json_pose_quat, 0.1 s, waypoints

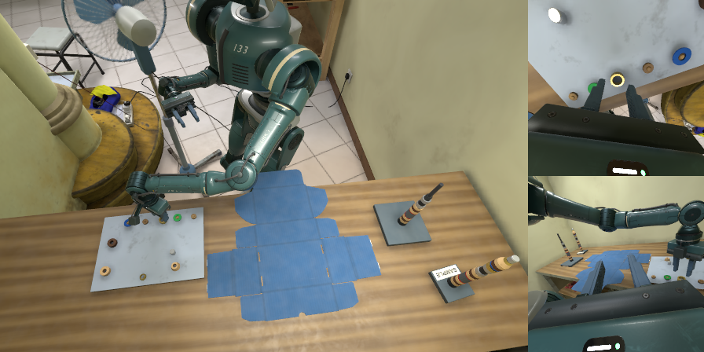R 303 -18 244, 11 99 1, 99 -11 1, 42. L 557 133 60, 0 0 -100, 38 -92 0, 39. Base. Camera 547 679 967, -35 -41 -84, -78 63 1
{"right": {"position": [0.303, -0.018, 0.244], "rotation": [0.472, -0.523, -0.471, -0.531], "gripper": 0.042}, "left": {"position": [0.557, 0.133, 0.060], "rotation": [0.001, -0.981, -0.195, -0.002], "gripper": 0.039}, "base": [0.000, 0.000, 0.000]}

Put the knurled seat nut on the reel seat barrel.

{"right": {"rotation": [0.474, -0.521, -0.473, -0.529]}, "left": {"position": [0.557, 0.132, 0.049], "rotation": [0.000, -0.981, -0.195, -0.004]}}
